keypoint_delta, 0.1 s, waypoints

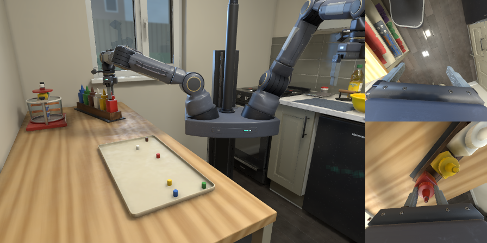R -431 248 1323, 0 100 0, -6 0 100, 40. L 553 90 731, 0 100 0, 100 0 0, 110. Base. Camera 395, 0 29 96, 100 0 0

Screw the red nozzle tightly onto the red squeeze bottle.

R500502500475499514524499487 L500500501 B500500500
